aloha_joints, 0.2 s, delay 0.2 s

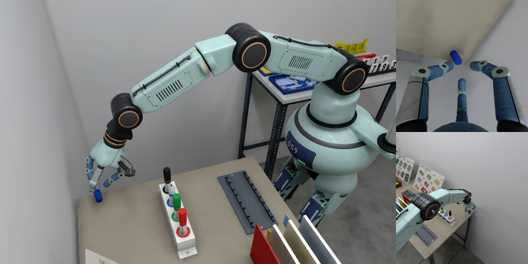R joints 6 57 54 1 35 -1, 769 -78 77, 46 -4 -88, 88 -9 47, 38, tips 0 -27 146, 23 13 146, -23 14 146. Torso joints 291. Base. Camera 772 593 759, -34 -70 -63, -90 44 0
[0.101, 0.986, 0.936, 0.026, 0.616, -0.010, 0.27, 0.000, -0.027, 0.146, 0.023, 0.013, 0.146, -0.023, 0.014, 0.146, 0.291, 0.000, 0.000, 0.000]

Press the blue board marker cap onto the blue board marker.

[0.099, 1.036, 0.897, 0.025, 0.605, -0.008, 0.27, 0.000, -0.026, 0.146, 0.023, 0.013, 0.146, -0.023, 0.013, 0.146, 0.291, 0.000, 0.000, 0.000]
